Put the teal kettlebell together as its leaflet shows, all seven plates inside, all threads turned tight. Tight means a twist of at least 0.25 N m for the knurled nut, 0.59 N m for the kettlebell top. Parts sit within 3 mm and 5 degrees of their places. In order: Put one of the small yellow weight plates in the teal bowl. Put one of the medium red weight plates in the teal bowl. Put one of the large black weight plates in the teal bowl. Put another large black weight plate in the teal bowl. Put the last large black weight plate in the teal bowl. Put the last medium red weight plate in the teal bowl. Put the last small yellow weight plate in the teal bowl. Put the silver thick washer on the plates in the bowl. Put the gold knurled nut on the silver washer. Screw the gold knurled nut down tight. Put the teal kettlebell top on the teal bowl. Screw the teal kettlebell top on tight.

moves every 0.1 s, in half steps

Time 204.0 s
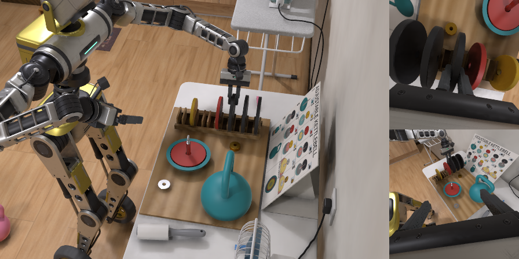C544 R448756535556560557577487438110e349746493 L534834635494595468402501519015e481777698

hold
L500496500
L500478500
L500452500
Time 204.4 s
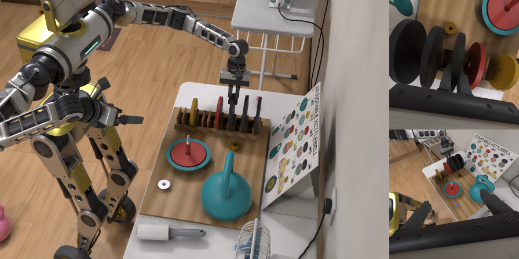C544 R448756535556560557577487438110e349746493 L534833636494595470402500519011e481777698

L499412497497500496500
L493392492493502492500
L480404483490504481500e490468536
L466436475490506472500e479476545
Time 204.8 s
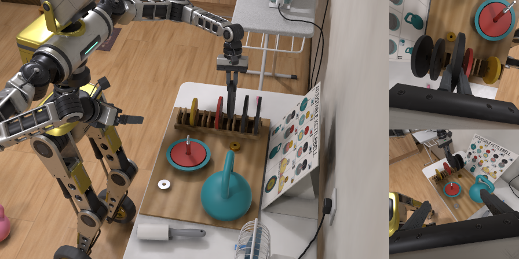C544 R448756535556560557577487438110e349746493 L531815633504594467403511521011e481771703

L460466472487506468500e471486546
L459484471487506468500e468494544
L459488471486506466500e472490535
L458488469486508466500
